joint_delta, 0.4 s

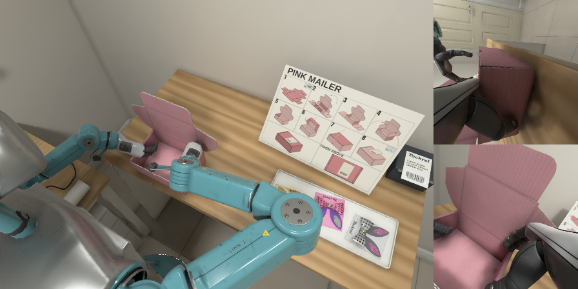R joints 99 37 -104 130 36 -66 107, 450 -39 119, 2 31 -95, 99 12 6, 73, tips 15 3 124, 21 90 126, 4 91 125. L joints 13 36 -18 122 55 -54 -76, 477 160 33, 69 -6 -72, 3 100 -5, 5, tips 18 -35 123, 21 -55 125, 4 -55 125. Torso joints 262. Base. Camera 141 -369 873, 46 31 -83, 49 -87 -6

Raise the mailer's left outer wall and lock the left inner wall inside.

R500499500500500498501501t500500500i500500500m499500500 L498502500489509520477504t500503501i500497501m500498500 B500500500
